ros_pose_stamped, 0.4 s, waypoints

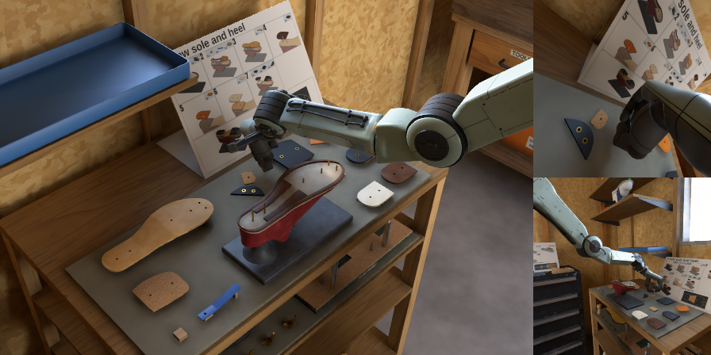R 773 -68 845, -10 -15 -98, 83 -55 0, 0, tips 23 43 129, 25 66 131, 8 52 89, -14 48 79. Camera 99 874 1808, 43 -62 -66, -82 -58 1
pose: {position: {x: 0.7734, y: -0.0677, z: 0.8449}, orientation: {x: 0.877, y: 0.472, z: -0.077, w: 0.042}}
gripper: {position: 0.0000}
thumb: {thumb_x: 0.0226, thumb_y: 0.0435, thumb_z: 0.1290}
index: {index_x: 0.0247, index_y: 0.0659, index_z: 0.1306}
middle: {middle_x: 0.0079, middle_y: 0.0523, middle_z: 0.0893}
ring: {ring_x: -0.0135, ring_y: 0.0481, ring_z: 0.0793}

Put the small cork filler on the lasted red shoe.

pose: {position: {x: 0.7734, y: -0.0677, z: 0.8569}, orientation: {x: 0.877, y: 0.472, z: -0.077, w: 0.042}}
thumb: {thumb_x: 0.0221, thumb_y: 0.0468, thumb_z: 0.1291}
index: {index_x: 0.0250, index_y: 0.0655, index_z: 0.1308}
middle: {middle_x: 0.0078, middle_y: 0.0529, middle_z: 0.0901}
ring: {ring_x: -0.0135, ring_y: 0.0481, ring_z: 0.0794}
